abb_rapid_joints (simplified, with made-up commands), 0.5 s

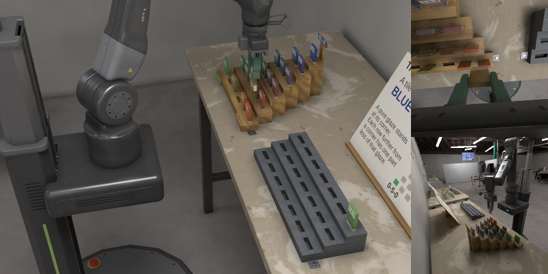R joints -27 30 94 0 56 27, 482 143 1000, 0 -1 -100, 0 -100 1, 35. Torso joints 487. Base. Camera 88 -1206 1802, 14 79 -59, 98 -20 -3
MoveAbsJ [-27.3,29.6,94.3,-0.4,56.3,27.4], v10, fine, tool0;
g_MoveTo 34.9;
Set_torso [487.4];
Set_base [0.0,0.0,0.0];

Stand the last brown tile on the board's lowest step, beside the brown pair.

MoveAbsJ [-38.5,36.9,92.4,0.1,50.8,38.3], v300, fine, tool0;
g_MoveTo 25.3;
Set_base [0.0,0.1,0.0];
